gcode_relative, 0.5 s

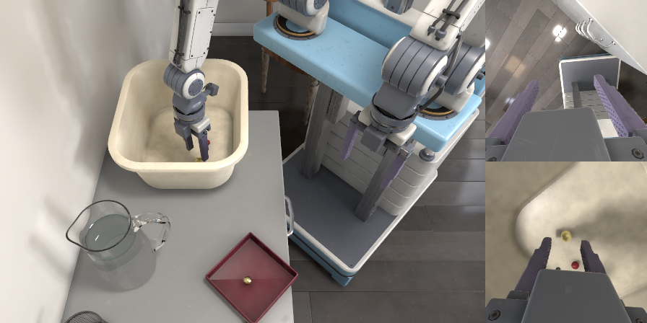R 657 -177 53, 0 0 -100, 9 -100 0, 42. L 535 193 236, 0 0 -100, 0 -100 0, 80. Camera 977 311 822, -40 -41 -82, -71 71 0

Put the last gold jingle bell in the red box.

T1 G91 G1 X0.1 Y0.1 Z-31.8 A-0.4 B-0.3 C0.0 S42.1
T2 G91 G1 X0.0 Y0.1 Z0.0
